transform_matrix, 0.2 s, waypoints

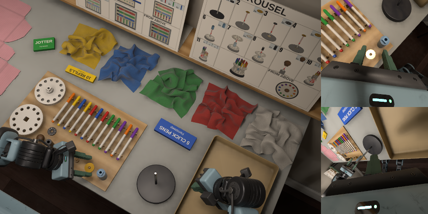R 626 -160 169, -10 51 -86, -11 -86 -50, 0. L 481 169 64, 42 -45 -79, -73 -68 0, 46. Base. Camera 406 -198 1163, 33 26 -91, 62 -79 0
right matrix: 0.989 -0.106 -0.105 0.626 -0.039 -0.861 0.506 -0.160 -0.144 -0.497 -0.856 0.169; gripper: 0.000
left matrix: 0.540 -0.730 0.419 0.481 -0.573 -0.683 -0.453 0.169 0.617 0.004 -0.787 0.064; gripper: 0.046
base: 0.000 0.000 0.000

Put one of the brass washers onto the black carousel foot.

right matrix: 0.989 -0.106 -0.104 0.626 -0.039 -0.862 0.506 -0.159 -0.144 -0.496 -0.856 0.169
left matrix: 0.545 -0.727 0.419 0.484 -0.574 -0.687 -0.446 0.175 0.612 0.003 -0.791 0.030
